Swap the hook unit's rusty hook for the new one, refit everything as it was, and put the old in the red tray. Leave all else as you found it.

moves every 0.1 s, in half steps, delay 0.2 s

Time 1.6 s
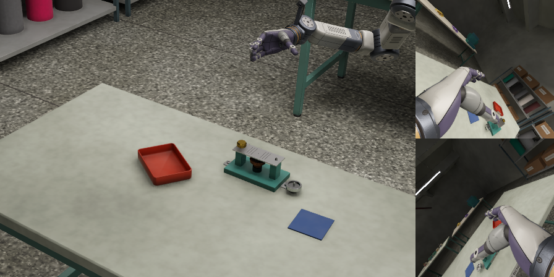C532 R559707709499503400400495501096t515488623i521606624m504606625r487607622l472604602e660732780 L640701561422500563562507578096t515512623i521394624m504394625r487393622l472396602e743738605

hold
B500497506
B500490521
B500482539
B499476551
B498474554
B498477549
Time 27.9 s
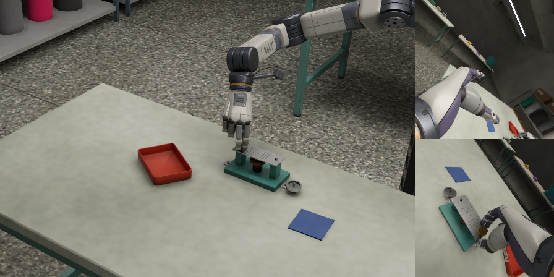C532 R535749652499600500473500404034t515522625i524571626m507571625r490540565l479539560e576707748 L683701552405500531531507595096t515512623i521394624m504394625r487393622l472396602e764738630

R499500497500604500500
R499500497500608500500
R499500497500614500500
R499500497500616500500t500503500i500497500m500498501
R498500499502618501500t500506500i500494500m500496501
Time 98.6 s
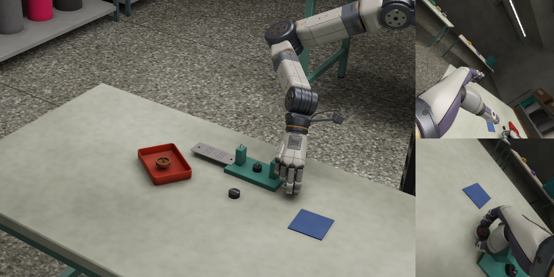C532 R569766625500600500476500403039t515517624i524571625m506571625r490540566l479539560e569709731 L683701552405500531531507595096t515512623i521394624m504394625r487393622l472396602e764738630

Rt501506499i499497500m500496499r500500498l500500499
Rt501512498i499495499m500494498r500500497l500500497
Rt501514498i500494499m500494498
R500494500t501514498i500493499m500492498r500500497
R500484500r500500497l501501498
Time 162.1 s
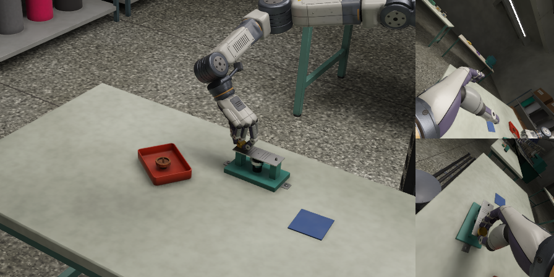C532 R535750651500600500573500432018t515530624i524562625m506563625r490541557l478541553e561688729 L683701552405500531531507595096t515512623i521394624m504394625r487393622l472396602e764738630

R501500503500602500500m500497499r500501499
R500500504500606500500t502508498r499502499
R501500503500604500500t502506498i500498499m500497499
R502500501499598502500t502505499m500497499r500501500e527500549
R503502499499592502500t501504499r500500501l501500501
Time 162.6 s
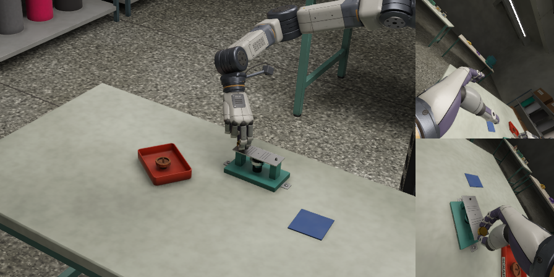C532 R535750651501600500492500400019t515530624i524564625m506564625r490543556l478542551e572701746 L683701552405500531531507595096t515512623i521394624m504394625r487393622l472396602e764738630

R504502500500592500500t501507498i499495499m500495498
R503502499500594500500t501509498m500494498
R503500499502596501500i499494499r500500499l500500499
R503500499502604501500i499494498
R501502498500610500500
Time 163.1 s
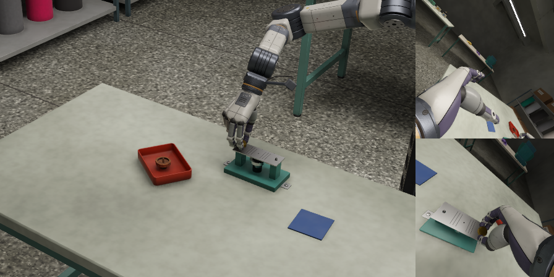C532 R535750651501600500427500431018t515531624i524564625m506564625r490543557l479542552e574704749 L683701552405500531531507595096t515512623i521394624m504394625r487393622l472396602e764738630

R502502496500614500500t501507498i499496498m500495498e458494419
R503500497502612501500t501506498i499497499m500497499e450478407
R500498500504594502500t501502500i500499500m500498500e460480416
R500498500502568501500t501499500i500500501m500499500
R500498500503524499500t501497500i500502500m500502500
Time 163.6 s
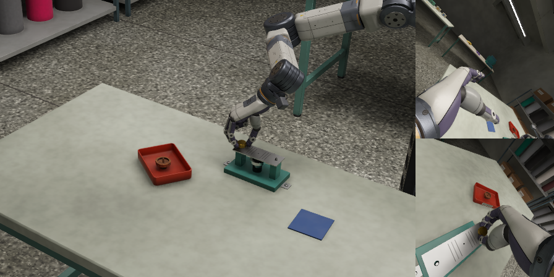C532 R535750651500600499402500517019t514530624i524564625m506565625r490543556l478542551e566703731 L683701552405500531531507595096t515512623i521394624m504394625r487393622l472396602e764738630

R500500500503480499500t501496500i500505500m500505500
R502502501501436498500t501493500i500507499m500507499r500500503l500499503e518500555
R502502501500404500500i500506500r500499504
R500500504500386500500i500503500m500502500r500498507l501498506
R498498504499382502500t500499500
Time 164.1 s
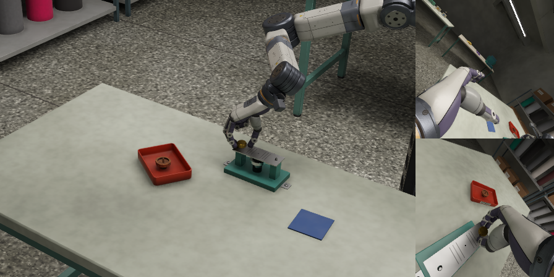C532 R536750651501600500400501492032t515523624i524570625m506571625r490542558l478541553e568704736 L683701552405500531531507595096t515512623i521394624m504394625r487393622l472396602e764738630

R497498503497390501500r500500504l500500503
R497500501497398501500r500500502l500500502
R497500501498406499500r500500502l500500502
R497500501498408499500l501499502
R498498499497408501500r500500502
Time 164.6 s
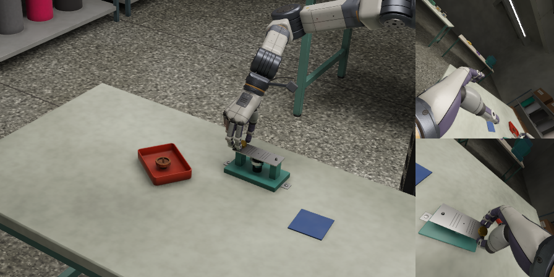C532 R536750652501600501448501415034t515522624i524571625m506571625r490541564l478540558e574701750 L683701552405500531531507595096t515512623i521394624m504394625r487393622l472396602e764738630

R498498499497406501500
R498500499498404499500
R499500497500400500500
R502500496500396500500
R501500498498400499500e451440421
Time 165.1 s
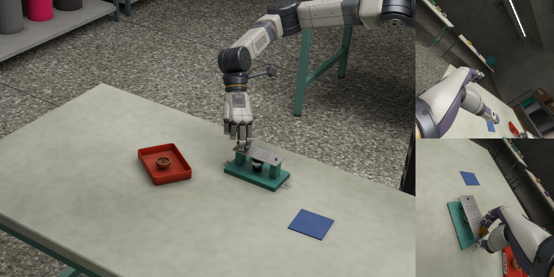C532 R535750652500600501528500404034t515522624i524571625m506571625r490541566l479539560e568696742 L683701552405500531531507595096t515512623i521394624m504394625r487393622l472396602e764738630

R498498499498424499500
R497498501500450500500
R502498501500466500500e483462462
R501500503500468500500e490486467
R499500502500468500500
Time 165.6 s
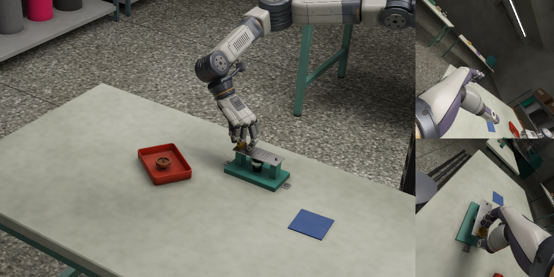C532 R535750651500600500578500437034t515522624i524571625m506571625r490541566l479539559e559683727 L683701552405500531531507595096t515512623i521394624m504394625r487393622l472396602e764738630

R500502500500468500500
R501502498500468500500t500503500i500497500m500496500e505552472
R501502498500452500500t500505500i500496500m500495500
R501502498500434500500i500496500m500495500
R502500496500426500500t500504500i500496500m500495500
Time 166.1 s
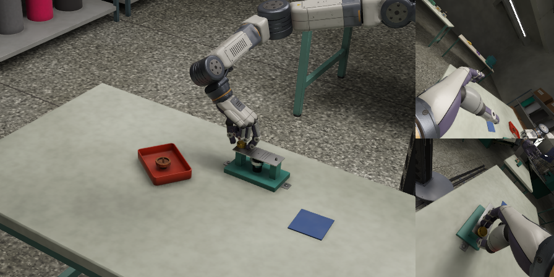C532 R535750652500600499596499470027t515526624i524568625m506567625r490541566l479539559e560692719 L683701552405500531531507595096t515512623i521394624m504394625r487393622l472396602e764738630

R502498496502448501500t500504500i500496500
Ri499499500
Rt500512497i499495499m500495498r500500498l500500498
R499500502500500500500t501521493i499492497m500491496r500500497
R500500500t501519493m500492496l501500497
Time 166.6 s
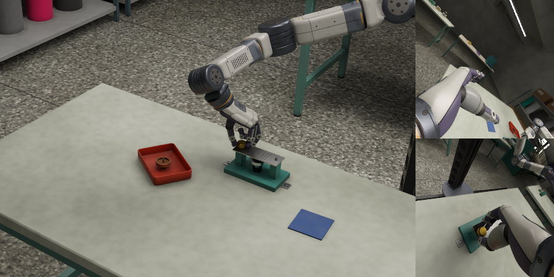C532 R535750651500600500600500500021t516529624i523565625m506563625r490541566l479539559e560697709 L683701552405500531531507595096t515512623i521394624m504394625r487393622l472396602e764738630

Rt501518494i499492498m500491496r500500497
R502498501500514500500t501516495m500491497r500500497l501501497
R502498501500542500500t501518495
R501500503500568500500t500512497i499496499m500494498r500500497l500500498
R499500502500566500500t500509498i499498500m500496499l500500498e495452568
